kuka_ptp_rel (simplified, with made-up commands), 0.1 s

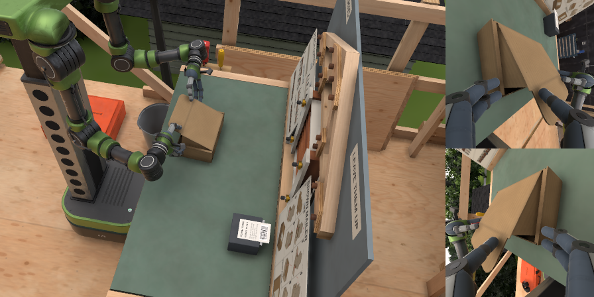R joints 25 -5 111 96 -107 89, 447 -154 140, 29 74 -60, 15 -66 -74, 70, tips 0 -44 145, 12 43 146, -12 43 147. L joints 11 -3 108 94 -100 88, 462 73 140, 20 -77 -60, -23 -63 74, 62, tips 0 40 146, 12 -41 147, -12 -37 147. Torso joints 662. Base. Camera 703 -1162 1472, -5 60 -80, 98 16 6

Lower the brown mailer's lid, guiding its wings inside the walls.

R: PTP_REL {A1 0.59, A2 -2.03, A3 -0.60, A4 -1.13, A5 0.74, A6 -6.22}
R: GRIP(69.9)
L: PTP_REL {A1 0.22, A2 -2.07, A3 -0.37, A4 -0.97, A5 1.08, A6 -5.94}
L: GRIP(71.5)
L: SET_thumb({thumb_x 0.0, thumb_y 1.0, thumb_z 0.0})
